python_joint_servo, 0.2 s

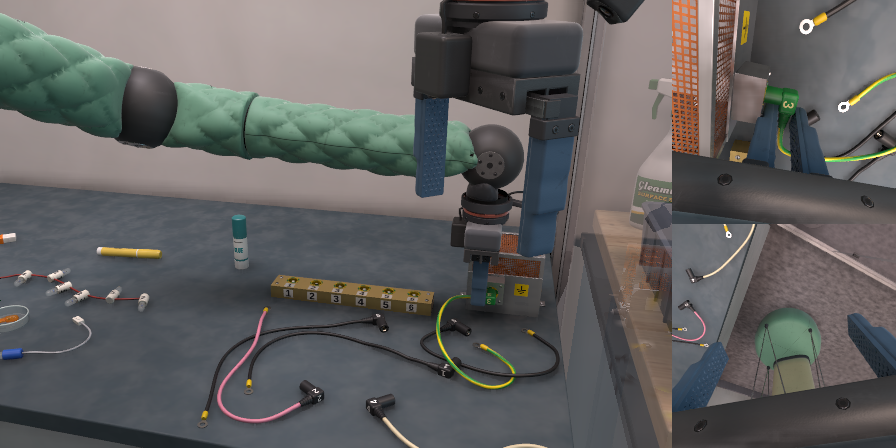R joints 136 26 -143 122 -62 49 -114, 631 -113 347, 0 0 -100, 0 -100 0, 110. L joints 61 33 -70 74 66 -86 -1, 908 234 51, 0 0 -100, -63 -78 0, 13. Torso joints 833. Camera 378 -449 496, 37 85 -37, 91 -40 -1
right.servo_j([2.375, 0.446, -2.493, 2.133, -1.087, 0.855, -1.983])
right.gripper.move(0.110)
left.servo_j([1.057, 0.579, -1.224, 1.293, 1.148, -1.496, -0.023])
left.gripper.move(0.013)
torso.move(0.833)

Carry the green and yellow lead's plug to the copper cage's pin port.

right.servo_j([2.374, 0.446, -2.493, 2.132, -1.087, 0.855, -1.984])
left.servo_j([1.059, 0.579, -1.224, 1.287, 1.144, -1.494, -0.026])
left.gripper.move(0.000)
